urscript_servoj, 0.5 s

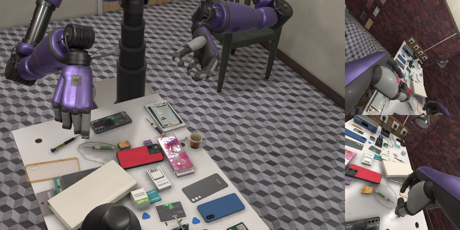R joints 27 33 -6 123 16 -108 41, 711 -513 96, 0 0 -100, 89 -46 0, 8, tips 30 57 195, 36 107 198, 5 76 130, -17 70 116, -37 68 104. L joints 64 31 -79 129 4 -64 166, 689 -101 243, 31 -94 -18, -88 -35 33, 10, tips 29 -56 196, 30 -109 198, 11 -76 130, -17 -70 116, -37 -68 105. Torso joints 398. Camera 1810 -852 1126, -65 42 -64, 48 87 8
servoj([0.4723, 0.5792, -0.1134, 2.1385, 0.2749, -1.8896, 0.7109]) # right
rq_move(242) # right
set_thumb([0.030, 0.057, 0.195]) # right
set_index([0.036, 0.107, 0.198]) # right
set_middle([0.005, 0.076, 0.130]) # right
set_ring([-0.017, 0.070, 0.116]) # right
set_little([-0.037, 0.068, 0.104]) # right
servoj([1.1087, 0.5462, -1.3814, 2.2434, 0.0638, -1.1255, 2.8970]) # left
rq_move(240) # left
set_thumb([0.029, -0.056, 0.196]) # left
set_index([0.030, -0.109, 0.198]) # left
set_middle([0.011, -0.076, 0.130]) # left
set_ring([-0.017, -0.070, 0.116]) # left
set_little([-0.037, -0.068, 0.105]) # left
set_torso([0.398])

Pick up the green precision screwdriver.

servoj([0.4764, 0.5546, -0.1525, 2.1179, 0.2395, -1.8710, 0.7263]) # right
set_index([0.035, 0.107, 0.198]) # right
servoj([1.1085, 0.5465, -1.3814, 2.2437, 0.0629, -1.1252, 2.8965]) # left
rq_move(241) # left
set_index([0.030, -0.108, 0.198]) # left
set_ring([-0.017, -0.071, 0.116]) # left
set_little([-0.038, -0.068, 0.105]) # left
